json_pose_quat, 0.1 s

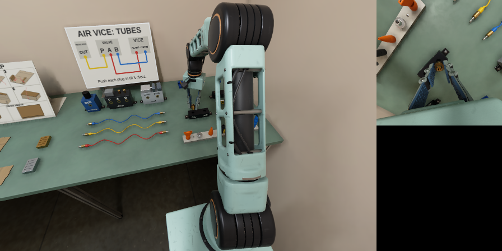R 583 -47 82, -1 0 -100, 52 85 0, 27. Base. Camera -3 117 598, 65 -15 -75, -23 -97 0
{"arm": {"position": [0.583, -0.047, 0.082], "rotation": [0.004, -0.270, -0.963, 0.000], "gripper": 0.027}, "base": [0.000, 0.000, 0.000]}

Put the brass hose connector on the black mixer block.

{"arm": {"position": [0.584, -0.047, 0.081], "rotation": [0.002, -0.268, -0.963, -0.004], "gripper": 0.000}}
